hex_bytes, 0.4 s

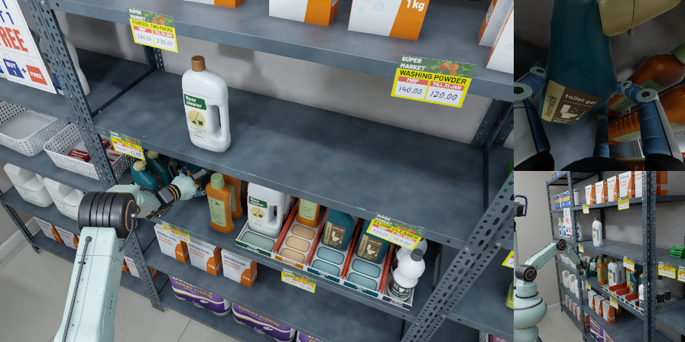R -192 938 964, 55 26 79, 82 -2 -57, 73, tips 0 -81 144, 19 18 148, -19 19 148. Base. Camera 1071, 0 69 72, 100 0 0

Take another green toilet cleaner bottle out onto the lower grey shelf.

79276D9627F080B80A979800800800800800800800800800800800800
